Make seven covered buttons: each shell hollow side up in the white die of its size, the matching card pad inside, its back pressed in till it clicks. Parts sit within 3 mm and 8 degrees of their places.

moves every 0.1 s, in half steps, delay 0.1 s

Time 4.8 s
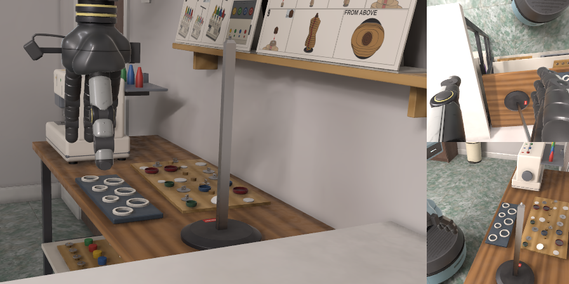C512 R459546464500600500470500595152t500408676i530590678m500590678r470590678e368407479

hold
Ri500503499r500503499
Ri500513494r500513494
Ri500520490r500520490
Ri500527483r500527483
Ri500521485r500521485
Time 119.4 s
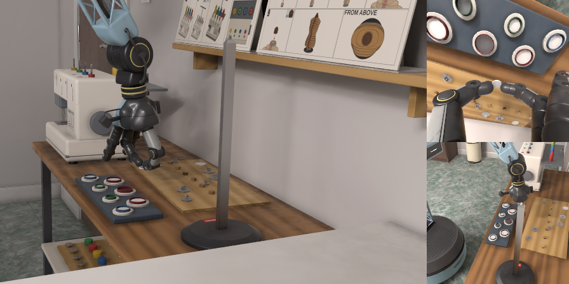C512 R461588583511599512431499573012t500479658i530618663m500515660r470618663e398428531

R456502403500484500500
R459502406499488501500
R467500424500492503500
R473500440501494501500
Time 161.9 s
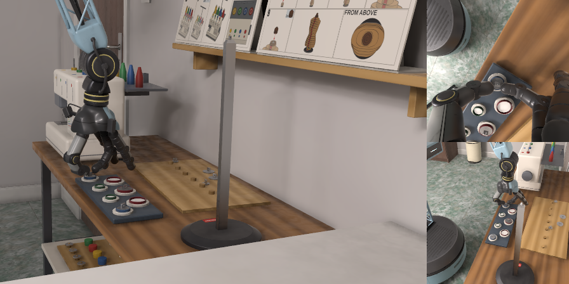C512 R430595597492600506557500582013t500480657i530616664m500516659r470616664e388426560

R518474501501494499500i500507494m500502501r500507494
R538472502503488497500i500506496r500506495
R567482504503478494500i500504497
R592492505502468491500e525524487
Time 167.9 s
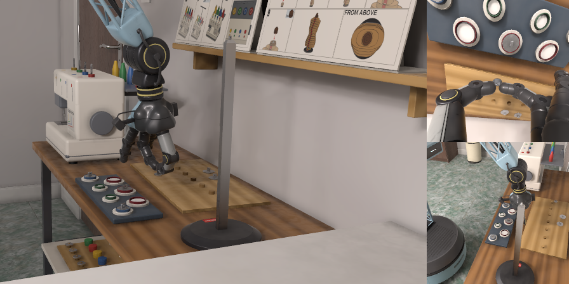C512 R469587574510599514438495578005t500484658i530616664m500512660r470616664e400430521

R428500440501484501500
R434502445501488501500
R444502455499492501500
R459500465499494501500
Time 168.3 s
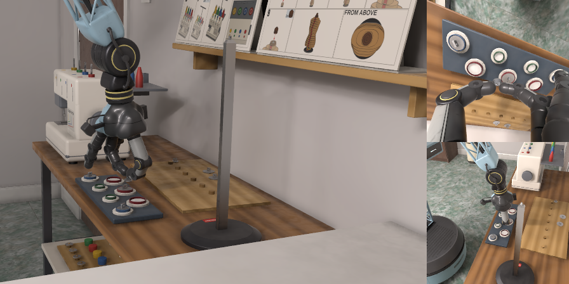C512 R453587560509598515429495570005t500484658i530616664m500512660r470616664e395424512

R472500477
R484502485
R493500493
hold
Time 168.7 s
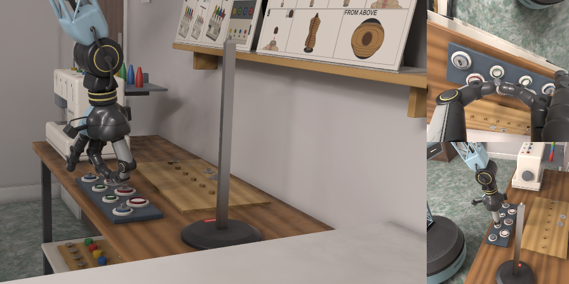C512 R449587557508599515428495569005t500484658i530616664m500512660r470616664e393422509

hold
hold
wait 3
R500504500
R500508500
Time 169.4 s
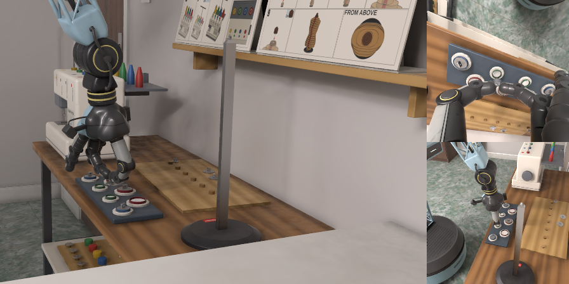C512 R449588557508599515428495570005t500484658i530616664m500512660r470616664e393422509

R500516500
R500522500
R499526501
R500524500
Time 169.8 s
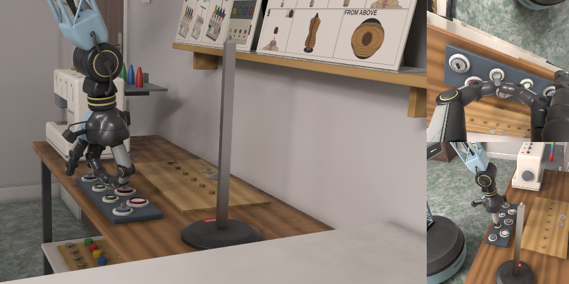C512 R449591557508599515428495569005t500484658i530616664m500512660r470616664e396425510

R500518500
R500512500
R500510500
R500510500
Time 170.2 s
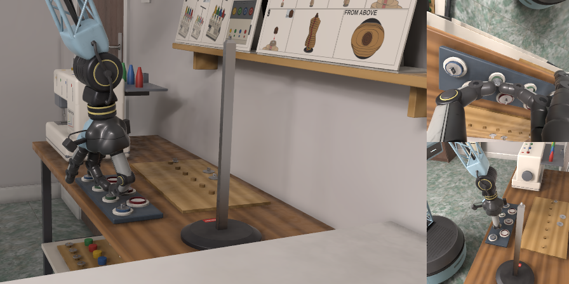C512 R449595557508599515428495570005t500484658i530616664m500512660r470616664e397427511

R500512500
R499514501
R497512500
hold
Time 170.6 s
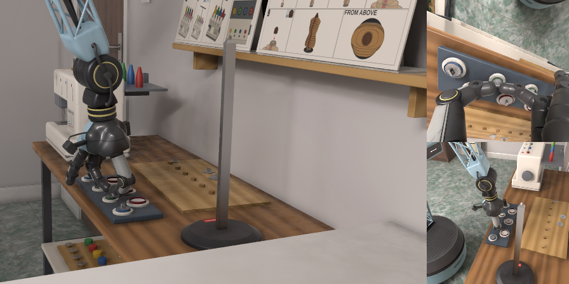C512 R449596557508599515428495570006t500484657i530616664m500513658r470616664e398428511

R500512500
hold
hold
hold
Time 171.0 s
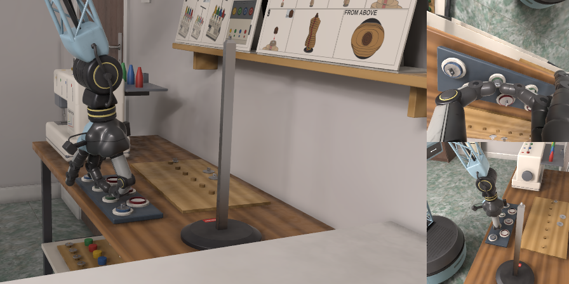C512 R449596557508599515428495570006t500484657i530616664m500513658r470616664e398428511

hold
hold
hold
hold
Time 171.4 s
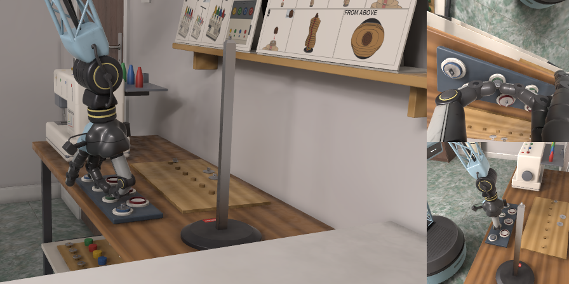C512 R449596557508599515428495570006t500484657i530616664m500513658r470616664e398428511

R497504500m500498501
R497500500t500501500m500499500
Rt500500499m500501500
R500500500t500499500
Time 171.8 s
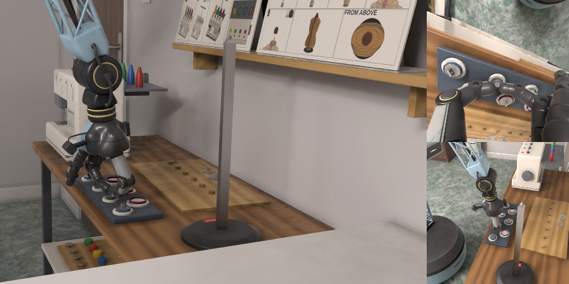C512 R449596557508599515428495570006t500484657i530616664m500513659r470616664e398428511

Rm500501500
R500498500t500498500m500502500
Rt500497500m500503500
R500496500i500501500r500501500
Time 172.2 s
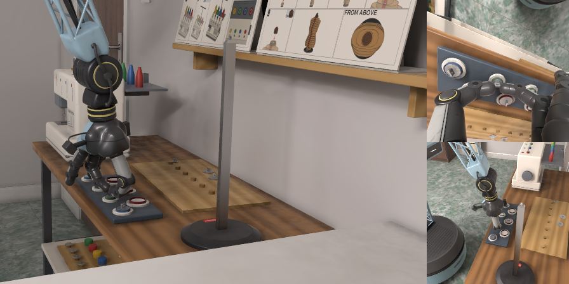C512 R449595557508599515428495570010t500482657i530616664m500515658r470616664e398428511

R500488500i500504497m500502501r500504496
R501480501t500499501i500506495m500502501r500506495
R512474514t500499501i500505496m500502501
R528474528501500499500r500504497
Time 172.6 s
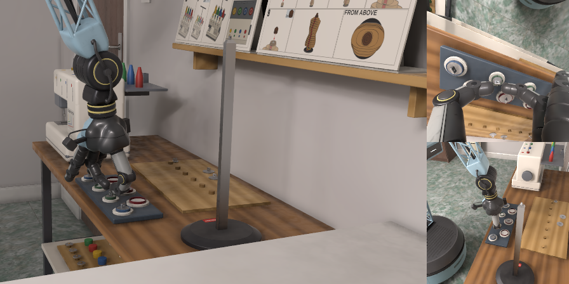C512 R449592557508599515428495569013t500480657i530619662m500517659r470618663e396426511

R549482547504500498500i500505496r500505496
R563492562506498497500r500504496
R573502571507498495500e528536531
R576504577507500495500i500502498r500504497e530542535
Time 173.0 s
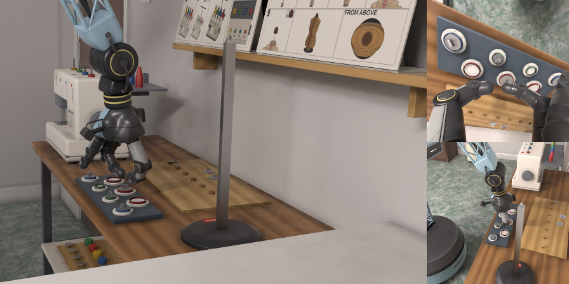C512 R460589568509598518428494569015t500480658i530623659m500518659r470622660e400431514

R577504578507500493500r500503497e530546530
R577504575508500491500r500503497e530548527
R577502575510500492500e530550527
R579502577510500492500
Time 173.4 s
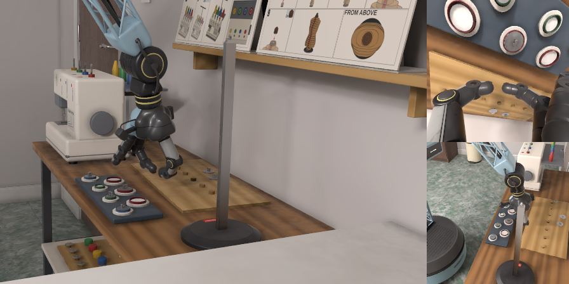C512 R477590586513596523427493568015t500480658i530623659m500518659r470624657e407441521

R579504577508500491500
R576504577508498491500
R573504574507498493500
R570504569505500494500
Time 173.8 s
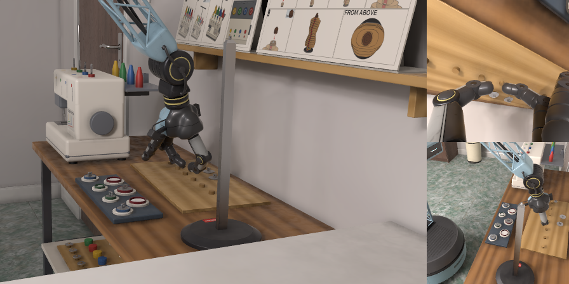C512 R496591605517594529426492567015t500480658i530623659m500518659r470624657e413455528

R558502558505500494500
R546502544
R531500528
R518502519
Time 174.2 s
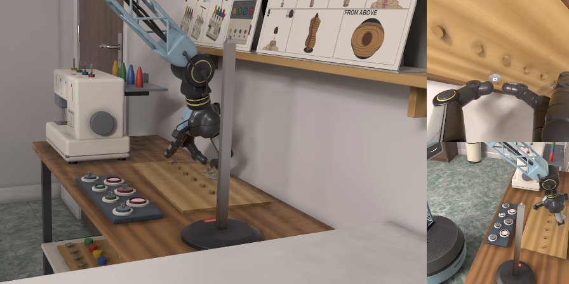C512 R506591615518593531426492567015t500480658i530623659m500518659r470624657e415464535

R509500508
hold
hold
hold
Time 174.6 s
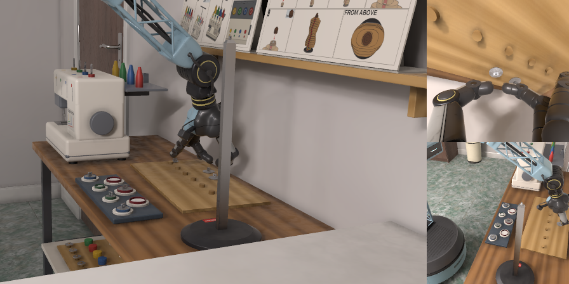C512 R507591616519593531426493567015t500480658i530623659m500518659r470624657e416465536

hold
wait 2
R500506500
R500514500500500503500
R500524500497500506500
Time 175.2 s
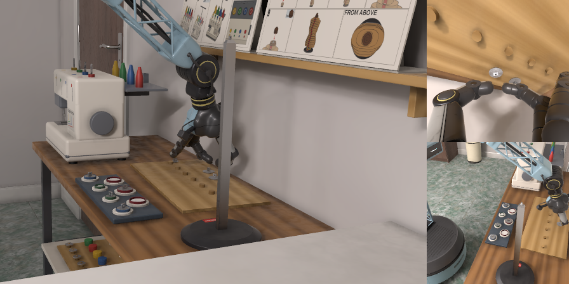C512 R507592616519593531426493567015t500480658i530623659m500518659r470624657e416467536

R501530499496500507500
R501526501497500506500
R500518500499500504500
R500506500
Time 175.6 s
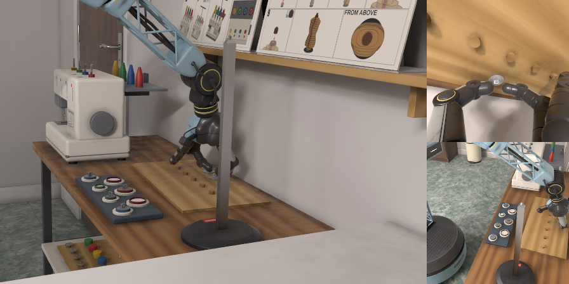C512 R507598616515594530426490567015t500480658i530623659m500518659r470624657e417473538

hold
hold
Rt500504500i500502498m500497501
Rt500505500m500496501
Rt500505500m500495500
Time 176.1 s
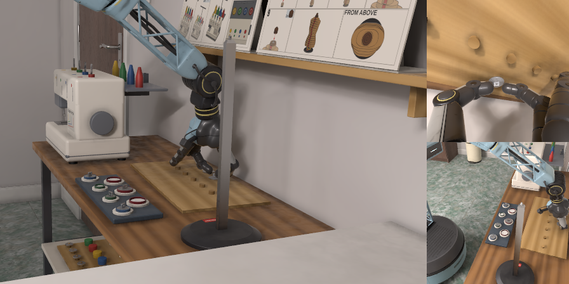C512 R507598616514594530426490567012t500481658i530623659m500517660r470624657e417473538

Rt500504500m500495500
Rt500504500m500495500
Rt500499500m500499500
Rt500499499i500501499m500498498r500497503
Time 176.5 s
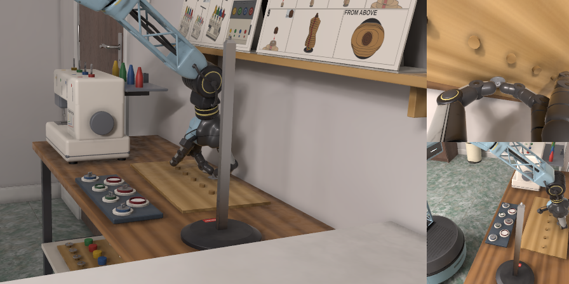C512 R507598616514594530426490567005t500485659i530622659m500513661r470624657e417473538

Ri500499501r500495504
Rt500502499i500499501m500497499r500494505
Ri500499501
Rr500497503
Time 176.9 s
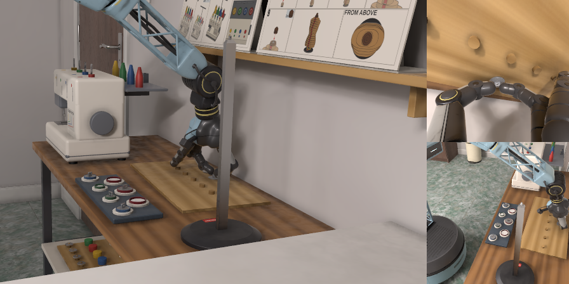C512 R507598616514594530426490567005t500484658i530621661m500512660r470619662e417473538

Rr500497502
hold
R500496500r500500499
R500490500500500497500i500499501r500499500
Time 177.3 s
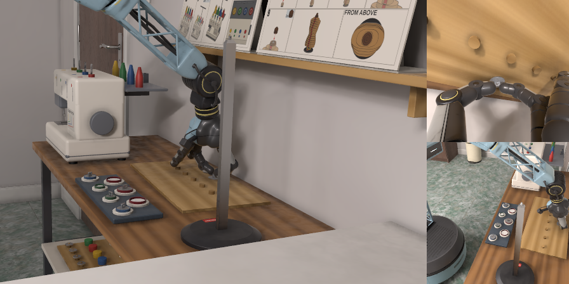C512 R507598616514594530426490567005t500484658i530620661m500513661r470616664e417473538

R500474497503500494500
R495456493504500493500
R483448477
R467454453499498504500
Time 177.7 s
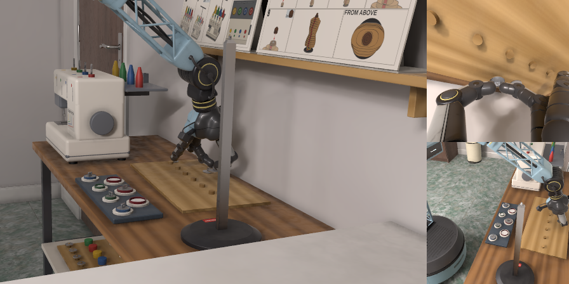C512 R506590614518593531426492567005t500484658i530620662m500513661r470615664e415463534

R454470429496498510500
R445488415
R439498410500496503500
R437500408
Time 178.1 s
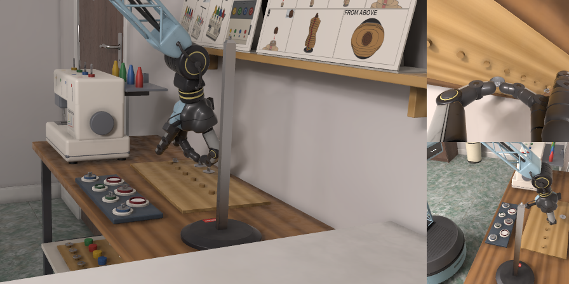C512 R495586597514594530425490566005t500484658i530619662m500513661r470615664e411451520

R437502408500496503500
R438502411500496503500
R439502410500496503500
R439500410
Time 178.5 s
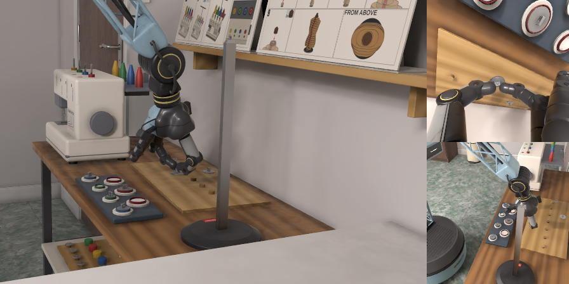C512 R481587577513594530424490564005t500484658i530619662m500513661r470615664e406442504

R439502412499496501500
R442502415
R451502426501498501500
R460500440501498501500
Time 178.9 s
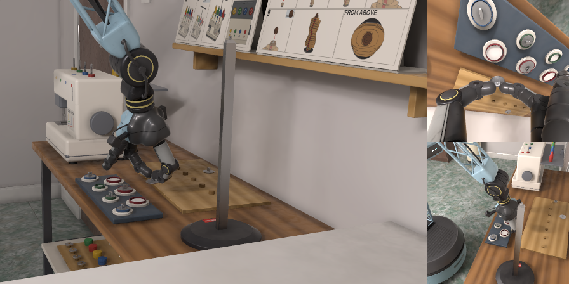C512 R469587559513594531423490563005t500484658i530619662m500513661r470615664e399436490

R470502456
R480502474
R491500486
hold
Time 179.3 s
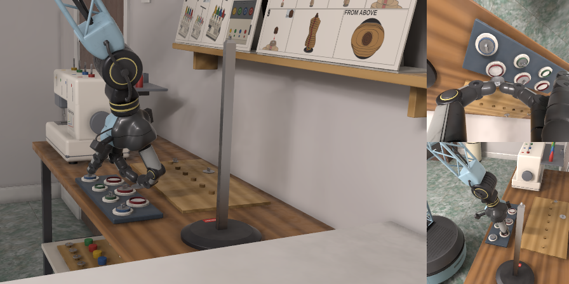C512 R464587552512594531422490562005t500484658i530619662m500513661r470615664e396434485

hold
hold
hold
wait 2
R500504500
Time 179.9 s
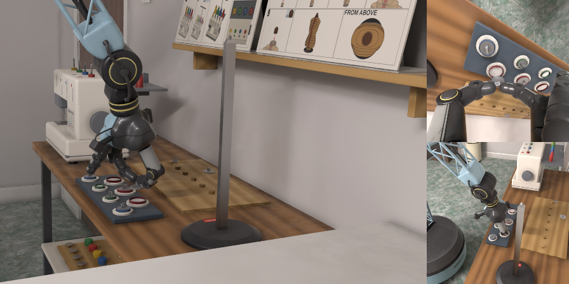C512 R464587552512594531422490562005t500484658i530619662m500513661r470615664e396434485

R500508500
R500516500
R499522501
R499526501
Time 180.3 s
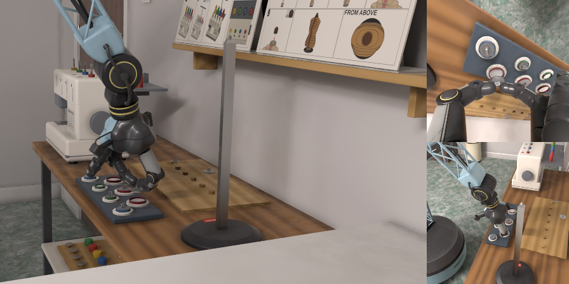C512 R464591552512594531422490562005t500484658i530619662m500513661r470615664e398437485

R499524501
R500516500
R500510500
R500508500
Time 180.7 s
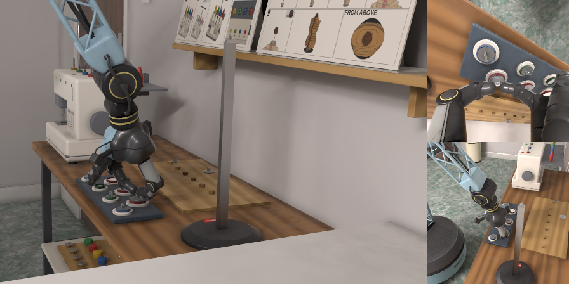C512 R464595552512594531422490562005t500484658i530619662m500513661r470615664e399439485

R500510500
R500510500
R500514500
R499512501
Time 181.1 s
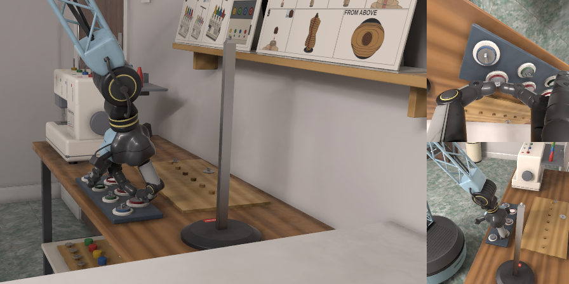C512 R464595552512594531422490562006t500485657i530619662m500513660r470615664e400440486

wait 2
R499506501t500501500m500498499
R499504501t500500501m500499500
Rt500499500m500501500
R499502501
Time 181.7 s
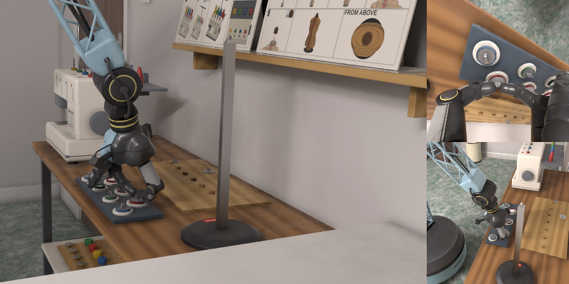C512 R464595552512594531422490562006t500484657i530619662m500513659r470615664e400440486

Rt500498500m500502500
R500500500t500498500m500502500
R500498500t500496500m500504500
R500494500i500501499r500501499
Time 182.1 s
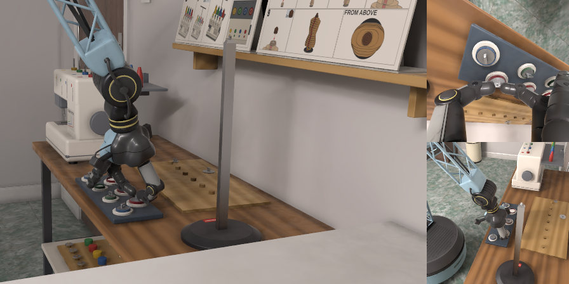C512 R464595552512594531422490562012t500481657i530619662m500516659r470615664e400440486

R500488500i500503498r500505496
R500482503i500504496r500507495
R506476514i500504496r500508495
R514474529500502500500t500500501i500504497r500504497
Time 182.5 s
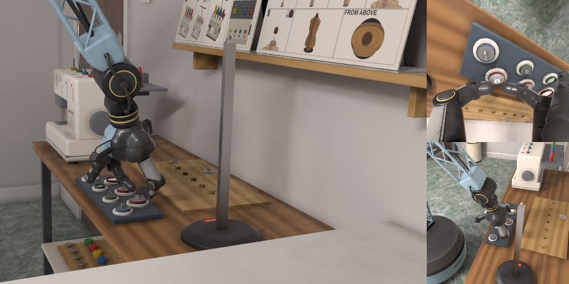C512 R465592553512594531422490562015t500480657i530622659m500518660r470622659e399438486

R525480553500504500500r500503498
R536490573500506500500
R543500587499508499500
R545502590500510497500
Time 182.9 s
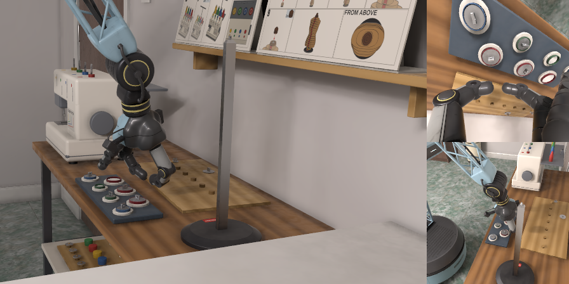C512 R473589570514594530426490566015t500480658i530625657m500518660r470625657e403438498

R546502593501512496500
R546504593501512496500e519514595
R544504594501512496500
R544502594501512496500
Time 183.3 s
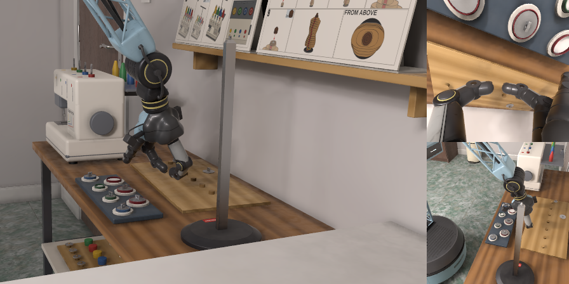C512 R483590591518594530432490572015t500480658i530625657m500518660r470625657e407442517

R546500593501512496500
R547502594501512496500
R546504593501510496500
R546504593501510496500
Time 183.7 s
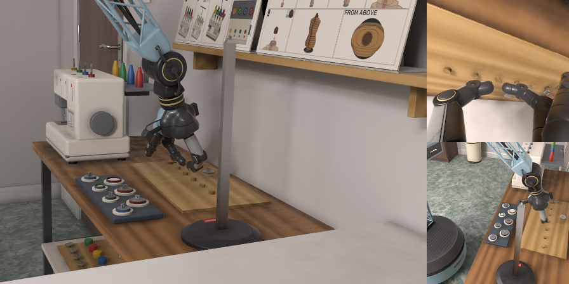C512 R493590611523593529438491578015t500480658i530625657m500518660r470625657e409449535

R543504587501510496500
R539502582500508497500
R533500565
R525502550501502499500
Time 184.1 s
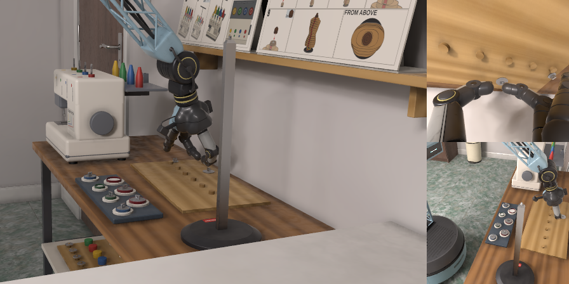C512 R500591626524593528441491580015t500480658i530625657m500518660r470625657e410458550

R517502535503502497500
R511500521
R505498510
hold
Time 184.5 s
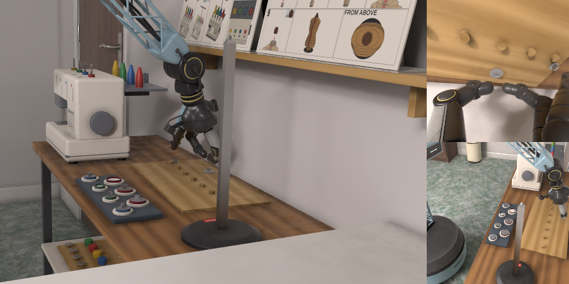C512 R503591631526592529442491581015t500480658i530625657m500518660r470625657e410461554

hold
hold
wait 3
R500506500499500501500
R500514500497500503500
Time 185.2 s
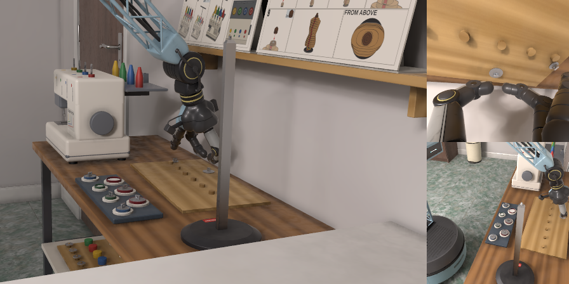C512 R503591631526592529442491581015t500480658i530625657m500518660r470625657e411461554

R501524501497500506500
R501530501496500507500
R503528500496500507500
R501518501
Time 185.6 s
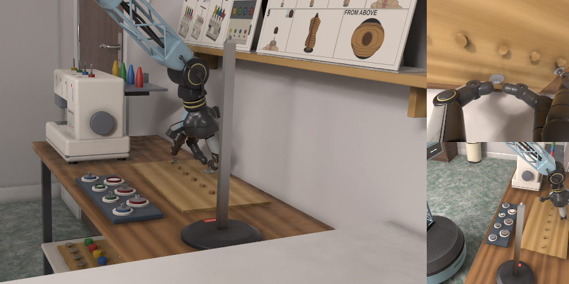C512 R503597632521594526442490581015t500480658i530625657m500518660r470625657e412468555

R500506500500500503500
hold
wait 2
Rt500504500m500497501
Rt500505500m500496501
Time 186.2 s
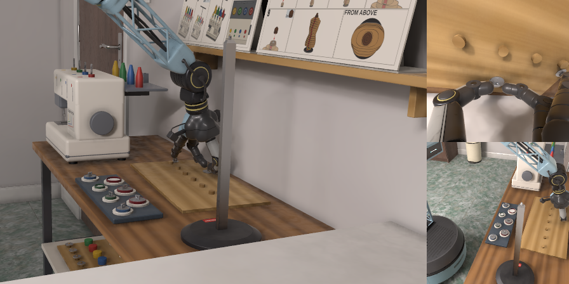C512 R503598632520594526442490581014t500480658i530625657m500518660r470625657e413469555

Rt500505500m500495500
Rt500504500m500495500
Rt500504500m500495500
Rt500499500m500499500
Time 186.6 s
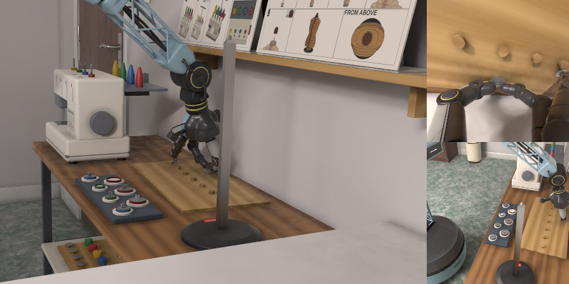C512 R503598632520594526442490581005t500485658i530625657m500513661r470625657e413469555

R500502500t500500499i500497502m500498498r500498501
Ri500496504r500497503
Rt500502499i500494505m500497499r500497503
Ri500495504
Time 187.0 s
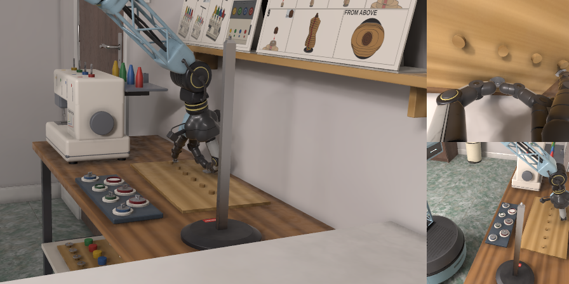C512 R503598632520594526442490581005t500484658i530622660m500513660r470620661e413469555

hold
Ri500497502r500499500
hold
R500498500500500497500r500498502
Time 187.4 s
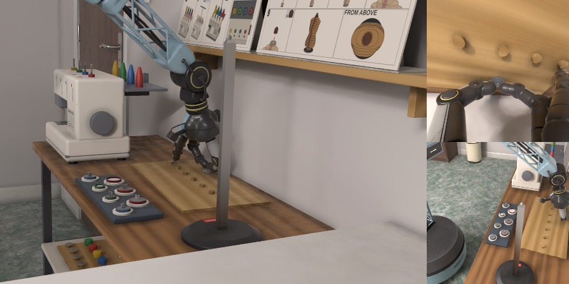C512 R503598632520594526442490581005t500485658i530616664m500513660r470619662e413469555

R500490500501500496500r500497503
R499476499503498494500
R496458496504496493500r500501499
R482450487501492496500
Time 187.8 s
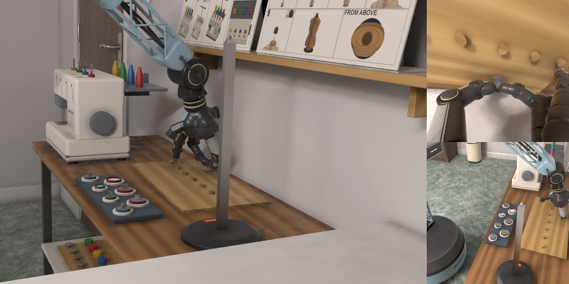C512 R502592631524593528440491580005t500485658i530616664m500513661r470617664e411463554

R462452474496488507500
R440466459493482510500
R427484447496476507500
R417496443499472504500
